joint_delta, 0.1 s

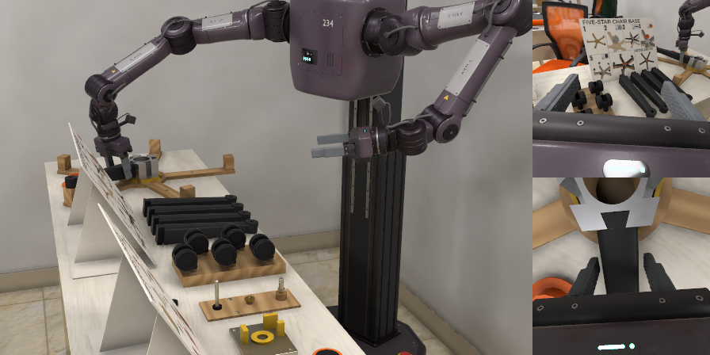R joints 80 51 -118 48 -72 16 77, 455 -528 50, -23 -4 -97, -21 98 1, 58. L joints 7 109 -68 129 41 31 -116, 379 241 280, 61 -78 -15, -79 -61 -2, 110. Torso joints 754. Base. Camera 1559 1368 735, -64 -71 -31, -74 67 0

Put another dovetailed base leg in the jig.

R515510502515487493499500 L500500500500500500500500 B500500500
